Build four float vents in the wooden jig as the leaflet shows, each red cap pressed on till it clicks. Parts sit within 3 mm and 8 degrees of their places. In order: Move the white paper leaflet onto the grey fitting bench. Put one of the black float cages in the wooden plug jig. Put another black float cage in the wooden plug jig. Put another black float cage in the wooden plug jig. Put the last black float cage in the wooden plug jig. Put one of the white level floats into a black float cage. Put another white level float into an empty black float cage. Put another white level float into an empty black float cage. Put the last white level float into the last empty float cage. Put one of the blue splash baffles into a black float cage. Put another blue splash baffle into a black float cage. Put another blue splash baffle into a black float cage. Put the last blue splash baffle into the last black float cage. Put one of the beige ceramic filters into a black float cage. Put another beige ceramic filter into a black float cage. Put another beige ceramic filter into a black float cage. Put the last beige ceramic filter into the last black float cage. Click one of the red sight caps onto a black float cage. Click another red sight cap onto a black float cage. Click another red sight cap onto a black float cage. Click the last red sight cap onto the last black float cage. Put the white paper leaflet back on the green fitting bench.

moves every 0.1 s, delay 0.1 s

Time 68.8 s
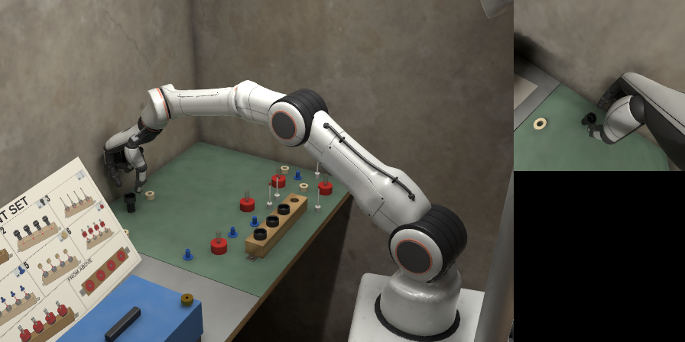C530 R410716612500600500413500549028t522532677i522601678m509561605r486557594l470555584e521631537

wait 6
R502504500
R502510500
R502515500
R501514499500500501500t499502500i499497500
R501511499t499508500i499492500
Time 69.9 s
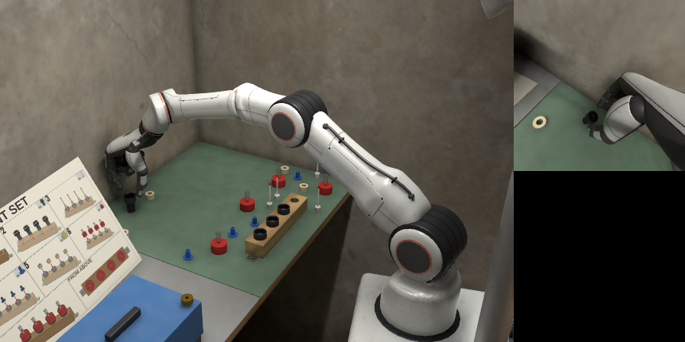C530 R411721613500600500413500549028t522532677i522601678m509561605r486557594l470555584e520633538

R501506500t500501500i500499500
R501502499t501505499i501495499m500500499r500500498l500500499
R501500499t500501500i500497500m500501501r500500499l501500500
Rt500503500i499496500
Rt499502500i499497500r500500501
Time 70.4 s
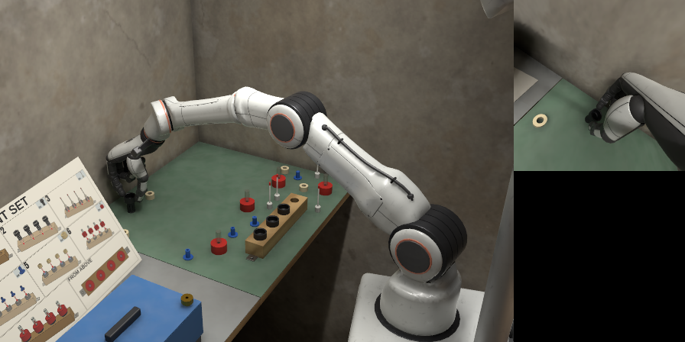C530 R411724613500600499413500549019t522538676i522595678m509561605r486557593l470555584e520633538

Rt500503500i500495500
Rt500503500
Rt500503500
Rt500502500i500497499m500500499r500500499
R501498499t501505499i501494498m500500497r500501497l500501498
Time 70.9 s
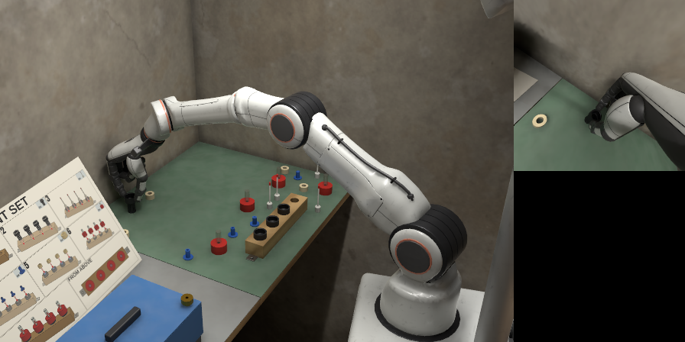C530 R411724613500600500413500549016t521540677i522591678m509562606r486557594l470555584e520633538

R503489498t501509498i501490497m500499495r500500496l501500496
R507480497500501500500m500500495r500500496l501500496
R521474494500502500500t501510498i501491498m500500495r500500496l501501496
R536476490m500500496r500500496l501501496
R546480489500502500500m500500496r500501496
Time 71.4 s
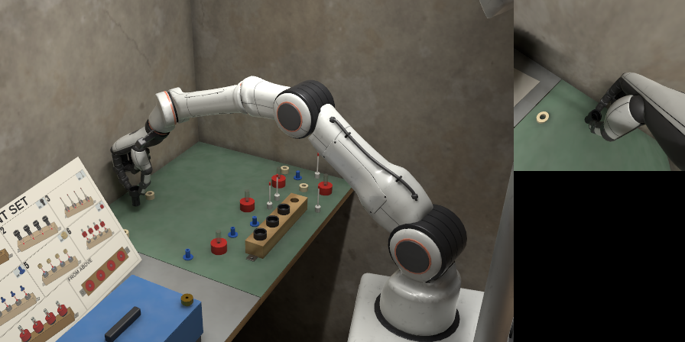C530 R419715610499600500414499550014t521541677i522590678m509562598r486557588l470557579e527621534

R551485489500503499500m500500496r500501496l500501497
R552489490499503499500m500500496r500501496l500501497
R552491492499503499500m500500496r499501496l500501497
R552494493499503498500m500500496r499501496l500501497
R553495494499503498500
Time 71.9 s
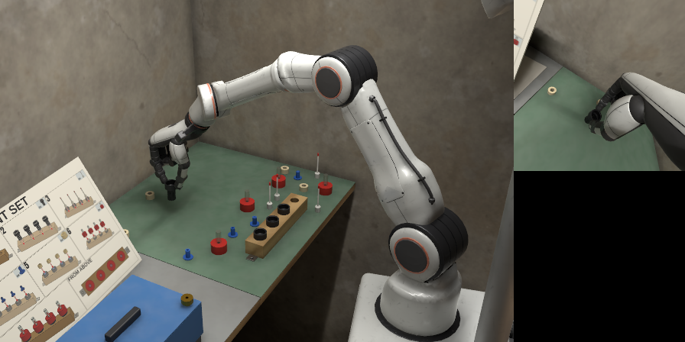C530 R444709606498600500416498555014t521541677i522590678m509562593r486558582l470558574e541605526

R553495496499503499500m500501497r500502498l500501498
R554495497499503499500
R554496499499503498500
R553497499499504498500m500501499r499502499
R554498501500504499500
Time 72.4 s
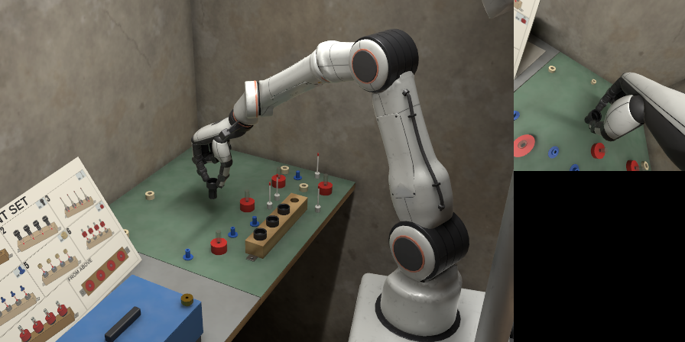C530 R475707604499600500421499561015t521541677i522590678m509564589r486560580l469559572e560593515

R553498502500503499500
R554499504499503498500
R553500505499503498500
R553501506499503499500
R553501508500503499500
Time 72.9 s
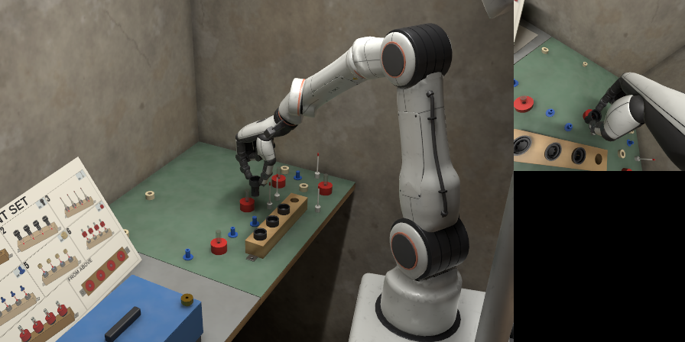C530 R501706605499600500424499565015t521541677i522590678m509564589r485561579l469559572e569589509

R551503509500502499500
R548505509499502498500
R535508508
R521511506500501499500
R509508503
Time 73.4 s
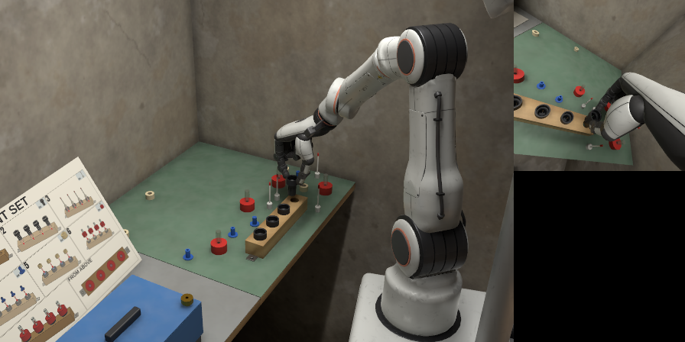C530 R524709609499600499427500568015t521541677i522590678m509564589r485561579l469559572e575588507

hold
hold
R500500499500500499500
hold
hold
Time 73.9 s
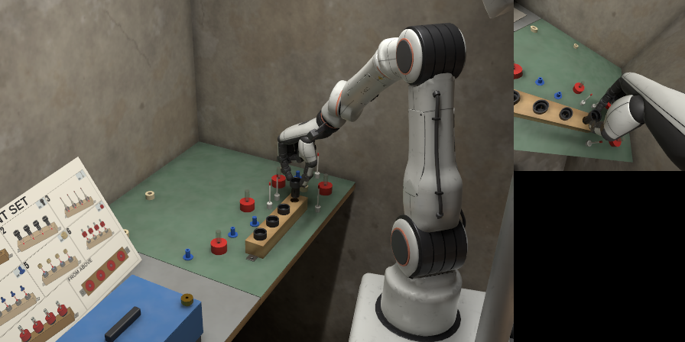C530 R525711610500600499427500568015t521541677i522590678m509564589r485561579l469559572e575588509

hold
hold
hold
R499500499
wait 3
R500500500
R499502501499500500500
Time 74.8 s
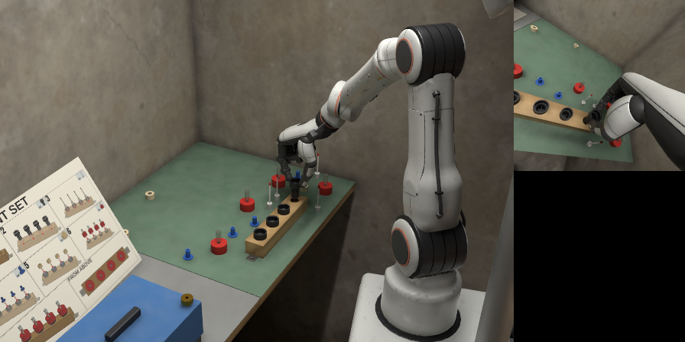C530 R525711610500600499427500568015t521541677i522590678m509564589r485561579l469559572e575588509

R498504500499500499500
R499505499
R500504499500500500500
R501504500
R500505500
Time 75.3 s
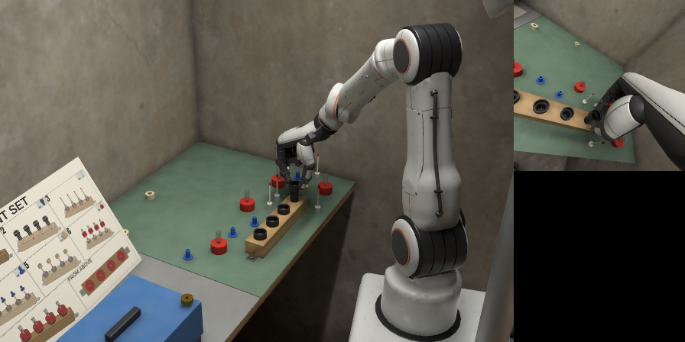C530 R524713610501600498427502568015t521541677i522590678m509564589r485561579l469559572e575589511

R500505499
R500504499
R500504499
R500505499
R500505499
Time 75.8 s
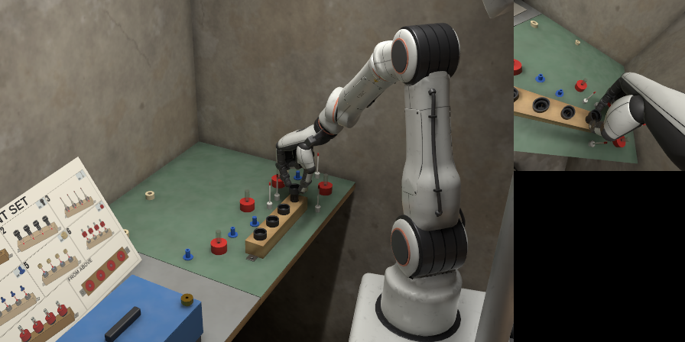C530 R524717610501600498427502568015t521541677i522590678m509564589r485561579l469559572e574590513

R500504499
R500504499
R500504500
R500504500
R500504499
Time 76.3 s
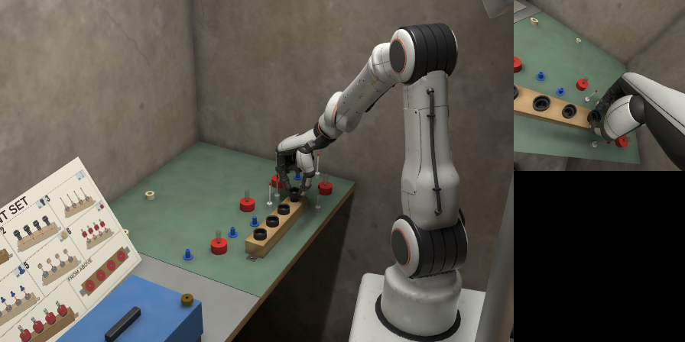C530 R524719610501600498427502568015t521541677i522590678m509564589r485561579l469559572e574590514

R500504499
R500504499
R500505499
R500505499t500505499i500496499
R500504499t501500500i500499500
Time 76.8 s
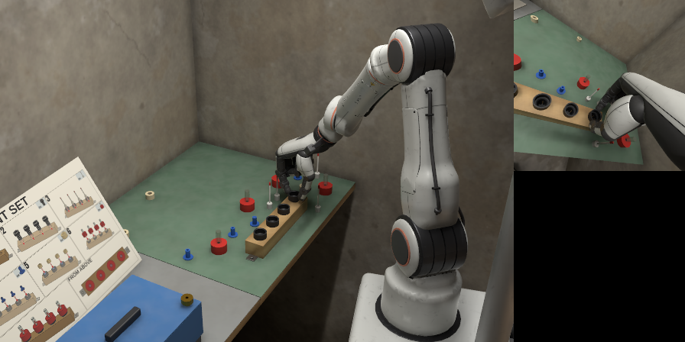C530 R524722610501600498427502568015t521541677i522590678m509564589r485561579l469559572e573591516

R500503499t500499500i500501500
Rt500498500i500501500
Rt500498500i500502500
Rt500497500i500503500
Rt500493500i500508500m500498506r500498505l501498505
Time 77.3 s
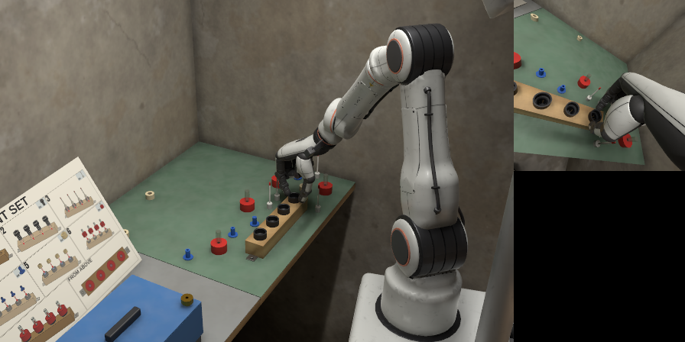C530 R524723610501600498427501568020t522538677i522593678m509564589r485561579l469559572e573591517

Rt500494500m500499506l500498504
Rm500497511r501498510l500497508
Rt500499500m500499510r501498507l500499505
R500498500t500505500i500497500m499500510r500499509l501499508
R501490500t500510500i500491500
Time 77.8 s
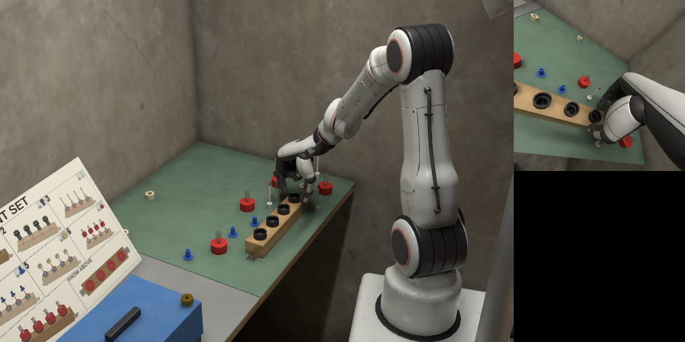C530 R524723610500600498427501568028t521532677i522600678m509561601r486557590l469556580e573591517

R502480499t500513500i500487500
R508468499502500502500t500502499i500497499
R517461499503500503500t500505498i500494498m500500498r500500498l501500498
R530469500503500503500t500502500i500496500m500499500r500499500l501500500
R538483501502500503500t500502501i500498501m500499500
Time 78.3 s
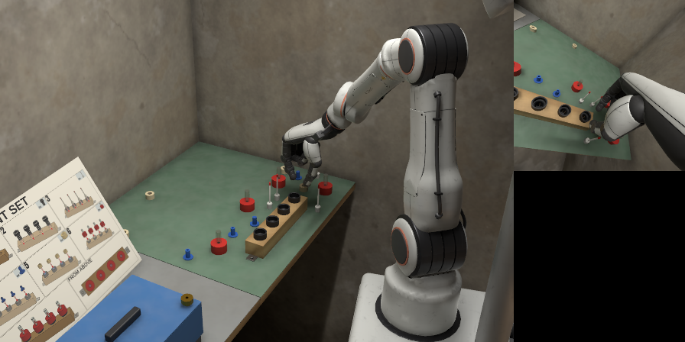C530 R529709610497600502427497568012t522543676i522589677m509562605r486558593l470556584e576588508

R531499501501500502500t500501501i500498501m500500501r500500501
R519509501501500501500
R508510500t500505499i501494499m500500499r500501498l500500499
Rt500501500i500499500m500500501r500500499l500499500
Rt500501500
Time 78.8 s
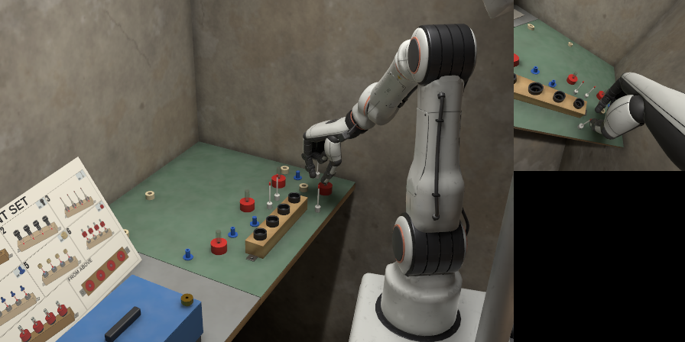C530 R541709611494600504427493568005t522546676i523584678m509562605r486557593l470556584e579587505

Rm500500501r500500501l500500501
hold
hold
hold
R501507499
R502514499
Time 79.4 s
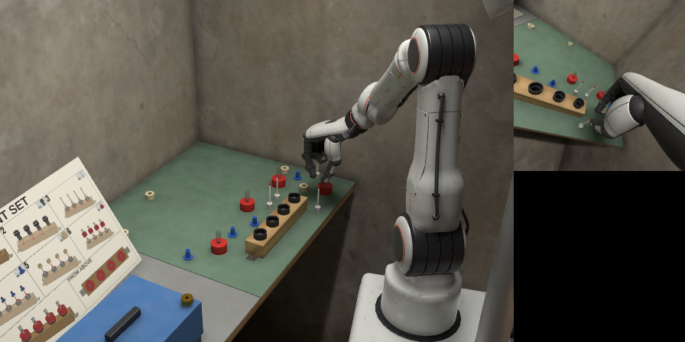C530 R541710611495600504427493568006t522546677i522586678m509562606r486557594l469555585e579588506

R501519500
R501520500t500503500i500497500
R500517499t500505500i500494500
R500511499500500500500
R500504499t500504500i501494500
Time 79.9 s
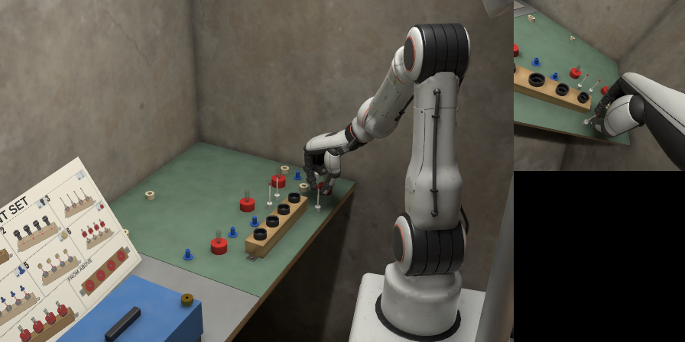C530 R541719611495600504427493568000t522550677i523581679m509562606r486557594l469555585e579589512

Rt500504500i501494500
Rt500504500i501494500
Rt499504500
Rt499501500i500497499
Rt500505498i501493497m500500498r500500498l501500498
